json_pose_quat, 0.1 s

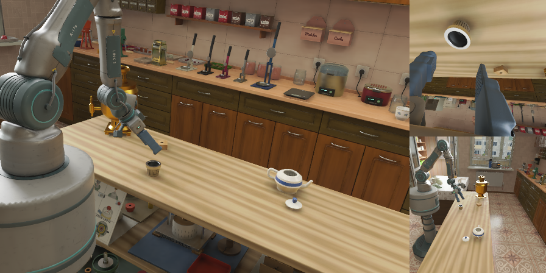R 488 -65 116, 56 -23 -80, 49 87 9, 76. Base. Camera -547 -708 660, 86 34 -39, 40 -91 9
{"arm": {"position": [0.488, -0.065, 0.116], "rotation": [0.316, 0.254, 0.913, -0.040], "gripper": 0.076}, "base": [0.000, 0.000, 0.000]}

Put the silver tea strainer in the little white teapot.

{"arm": {"position": [0.479, -0.085, 0.100], "rotation": [0.317, 0.268, 0.908, -0.048]}}
